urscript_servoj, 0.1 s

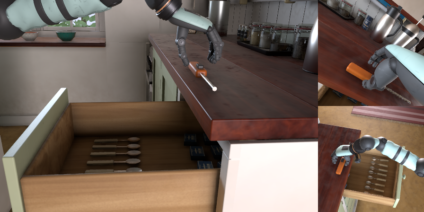R joints 14 16 98 -34 -64 25, 584 -26 258, 18 10 -98, 98 -1 18, 48, tips 15 15 125, 23 79 126, 5 79 125, -14 79 121, -35 80 110. Torso joints 342. Camera 411 -706 377, 10 94 -34, 99 -10 2
servoj([0.2370, 0.2728, 1.7072, -0.5860, -1.1134, 0.4421])
rq_move(127)
set_thumb([0.015, 0.015, 0.125])
set_index([0.023, 0.079, 0.126])
set_middle([0.005, 0.079, 0.125])
set_ring([-0.014, 0.079, 0.121])
set_little([-0.035, 0.080, 0.110])
set_torso([0.342])

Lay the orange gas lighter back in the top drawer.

servoj([0.2282, 0.2601, 1.6859, -0.5350, -1.0857, 0.3942])
rq_move(149)
set_thumb([0.015, 0.020, 0.125])
set_index([0.023, 0.074, 0.126])
set_middle([0.005, 0.074, 0.125])
set_ring([-0.014, 0.074, 0.121])
set_little([-0.034, 0.078, 0.110])
